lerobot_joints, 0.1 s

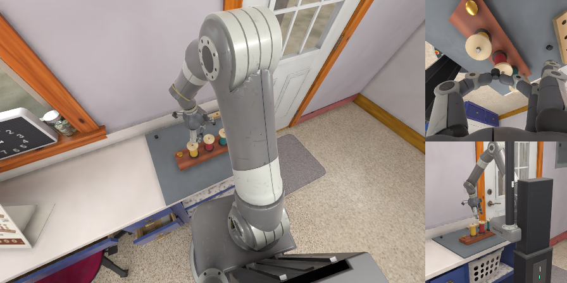R joints -10 24 4 116 -30 54 43, 513 66 984, -4 -18 -98, 85 -52 6, 13, tips 0 -20 158, 30 105 172, 0 16 161, -30 95 176. Torso joints 803. Base. Head -15 56. Camera 9 139 1661, 55 -14 -82, -25 -97 0
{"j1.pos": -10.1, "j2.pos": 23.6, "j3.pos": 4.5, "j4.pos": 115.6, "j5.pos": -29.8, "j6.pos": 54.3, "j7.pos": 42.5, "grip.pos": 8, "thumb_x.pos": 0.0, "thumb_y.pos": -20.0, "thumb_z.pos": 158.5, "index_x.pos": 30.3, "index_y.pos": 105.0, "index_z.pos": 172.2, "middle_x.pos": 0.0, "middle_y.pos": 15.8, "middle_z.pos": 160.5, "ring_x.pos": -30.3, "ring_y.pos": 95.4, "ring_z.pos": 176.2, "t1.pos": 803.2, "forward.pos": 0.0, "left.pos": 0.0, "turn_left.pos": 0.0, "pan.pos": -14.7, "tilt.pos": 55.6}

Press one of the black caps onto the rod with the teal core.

{"j1.pos": -4.8, "j2.pos": 24.3, "j3.pos": 2.6, "j4.pos": 114.6, "j5.pos": -29.0, "j6.pos": 55.0, "j7.pos": 43.5, "grip.pos": 0, "thumb_x.pos": 0.0, "thumb_y.pos": -12.6, "thumb_z.pos": 154.7, "index_x.pos": 30.3, "index_y.pos": 109.1, "index_z.pos": 169.6, "middle_x.pos": 0.0, "middle_y.pos": 3.4, "middle_z.pos": 154.0, "ring_x.pos": -30.3, "ring_y.pos": 95.6, "ring_z.pos": 176.1, "t1.pos": 803.7, "forward.pos": 0.0, "left.pos": 0.0, "turn_left.pos": 0.0, "pan.pos": -14.6, "tilt.pos": 55.6}
